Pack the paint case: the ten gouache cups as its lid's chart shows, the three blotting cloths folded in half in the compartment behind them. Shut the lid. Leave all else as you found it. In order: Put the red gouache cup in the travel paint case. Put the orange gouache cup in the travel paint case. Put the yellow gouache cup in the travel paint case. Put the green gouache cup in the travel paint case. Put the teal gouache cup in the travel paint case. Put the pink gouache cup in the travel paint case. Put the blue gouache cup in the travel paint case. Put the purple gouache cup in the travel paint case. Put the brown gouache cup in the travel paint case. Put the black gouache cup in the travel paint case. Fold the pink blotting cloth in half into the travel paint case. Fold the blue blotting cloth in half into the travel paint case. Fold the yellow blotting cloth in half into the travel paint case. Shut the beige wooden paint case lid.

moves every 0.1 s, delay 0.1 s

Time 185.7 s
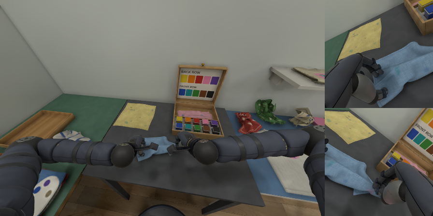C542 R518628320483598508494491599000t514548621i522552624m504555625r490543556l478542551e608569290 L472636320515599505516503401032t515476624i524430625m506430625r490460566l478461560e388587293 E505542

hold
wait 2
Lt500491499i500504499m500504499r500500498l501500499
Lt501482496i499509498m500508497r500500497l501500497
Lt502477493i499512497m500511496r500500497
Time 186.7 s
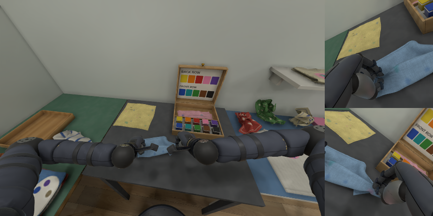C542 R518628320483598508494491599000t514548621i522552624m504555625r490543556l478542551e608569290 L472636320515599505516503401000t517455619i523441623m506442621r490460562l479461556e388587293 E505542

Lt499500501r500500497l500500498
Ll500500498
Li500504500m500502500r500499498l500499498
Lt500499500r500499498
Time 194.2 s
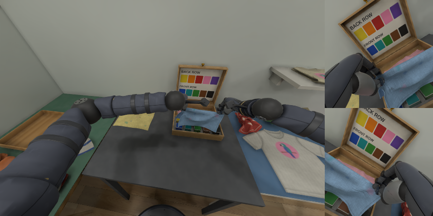C542 R574601352487596524510477597000t514548621i522552624m504555625r490543556l478542551e632556256 L527600359520596519480523405000t518452621i519440627m503454621r490457556l478458551e432568320 E505542

R505508522504500500500 L505508522504500499500e505503500
R504507521504500500500 L504507521504500499500e504502500
R503506520504500500500 L503505520504500499500e504502500
R503505520503500500500 L502506520503500499500e505503500
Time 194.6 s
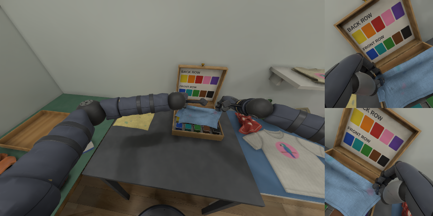C542 R576605363487595530509471595000t514548621i522552624m504555625r490543556l478542551e629558262 L530604370521595525480529406000t518452621i519440627m503454621r490457556l478458551e435570320 E505542

R503505520503500500500 L502506520503500499500
R503506520503500499500 L503506520503500499500
R502507519503500499500 L503507518503500499500
R502508517503500500500 L502508517503500499500
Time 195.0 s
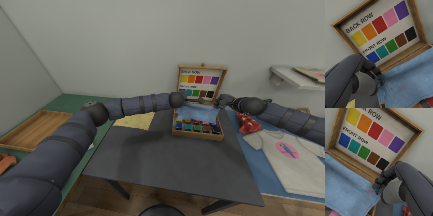C542 R578607371487593533509468594000t514548621i522552624m504555625r490543556l478542551e628560266 L531607378522593528481533408000t518452621i519440627m503454621r490457556l478458551e437571320 E505542

R502509515503500500500 L502509516503500499500
R502509515503501500500 L502509515503499499500
R503509514503501500500 L502509514503499500500
R502511513503500499500 L502510513503500500500
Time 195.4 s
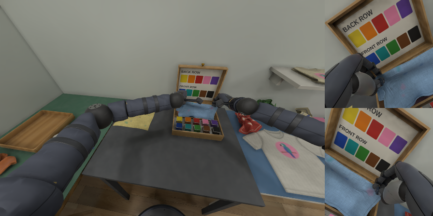C542 R579611378488592537509464593000t514548621i522552624m504555625r490543556l478542551e625563270 L533610385523592532481537409000t518452621i519440627m503454621r490457556l478458551e440574320 E505542

R502511513503500499500 L502511512e506503499
R501511512502500500500 L501511512502500499500e506503499
R501510511502500500500 L501510512
R502510510 L501511510501500500500
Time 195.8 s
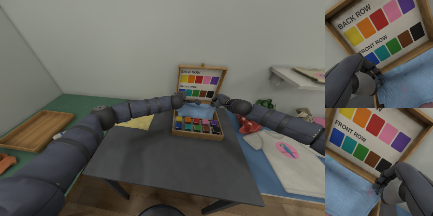C542 R579616384488591540509460591000t514548621i522552624m504555625r490543556l478542551e622566273 L533615391523591535481540410000t518452621i519440627m503454621r490457556l478458551e443575319 E505542

R502510509501500500500 L501510508502500500500
R501510508 L501510508
R500511507501500500500 L501511507
R501511507 L501511507
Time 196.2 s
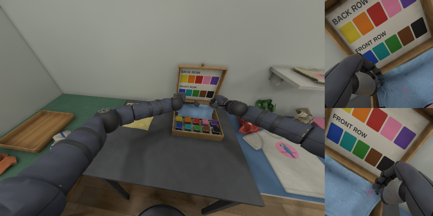C542 R580621389488590542509459591000t514548621i522552624m504555625r490543556l478542551e619570277 L534621396523590537482541411000t518452621i519440627m503454621r490457556l478458551e447579318 E505542

R502511507 L501510507501500499500
R501510507 L501510507
R501510506 L501510506
R501510505 L501510505
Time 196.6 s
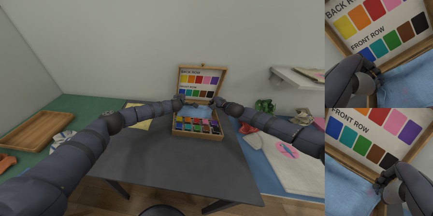C542 R581625392488590542509459591000t514548621i522552624m504555625r490543556l478542551e618572278 L534625398524590537482542411000t518452621i519440627m503454621r490457556l478458551e449580318 E505542

R500509504501500500500 L500509505
R500509504 L500509504
R500509504 L501509504
R501509504 L501509504
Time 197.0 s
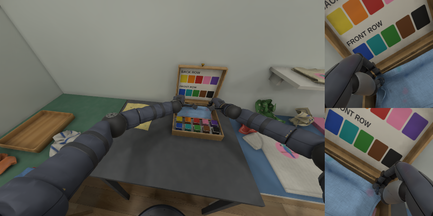C542 R581629394488590543509458590000t514548621i522552624m504555625r490543556l478542551e616575280 L535629401524589538482542411000t518452621i519440627m503454621r490457556l478458551e452582317 E505542

R501508503 L500508503
R501506503 L500506502
R500504502 L500504502
R499503501 L500503502
